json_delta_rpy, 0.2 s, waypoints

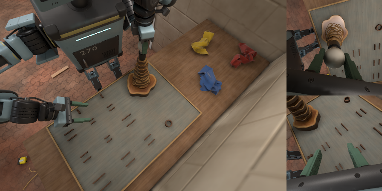R 423 -194 204, 17 68 -71, 97 -25 0, 62. L 337 148 355, 0 0 -100, 96 -28 0, 43. Base. Camera 694 -85 794, -33 24 -91, 51 86 4

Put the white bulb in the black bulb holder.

{"right": {"position": {"x": 0.2, "y": 0.0, "z": 0.1}, "rotation": {"roll": 0.2, "pitch": -0.1, "yaw": 0.2}}, "left": {"position": {"x": 0.1, "y": -0.6, "z": -2.9}, "rotation": {"roll": 0.0, "pitch": 0.0, "yaw": -25.5}, "grip": 0.34}, "base": {"forward": -0.1, "left": 0.2, "turn_left": 0.0}}
